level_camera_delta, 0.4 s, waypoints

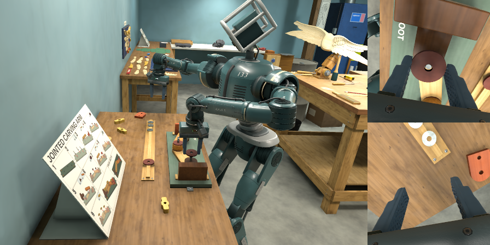R -120 471 1524, -2 100 -1, -95 -2 32, 60. L 64 525 990, -1 100 9, -100 0 -9, 46. Base. Camera 631, 2 38 93, 100 -6 0

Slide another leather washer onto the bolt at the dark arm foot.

R500500500 L500527500492500500490 B500500500
